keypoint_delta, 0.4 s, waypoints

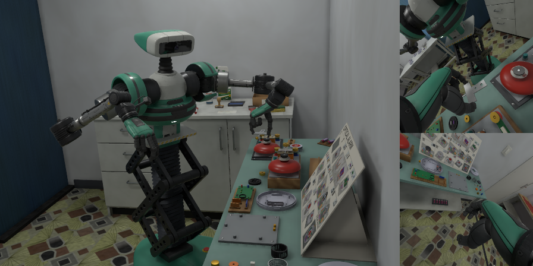R -215 454 1347, 0 100 0, 69 0 -72, 49, tips 15 14 124, 24 79 125, 6 79 125, -10 40 66, -21 39 60. L 225 495 1683, 0 100 1, 93 1 -37, 34, tips 15 -12 125, 15 -78 125, 6 -45 63, -10 -42 56, -22 -42 51. Base. Camera 648, -2 28 96, 100 7 0

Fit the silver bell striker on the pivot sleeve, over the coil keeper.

R498502496498500505504500498t500500500i500500500m500500500l499500499 L498500497487500506515500495t501490499i501511499m500500500r500500500l501501500 B484525511
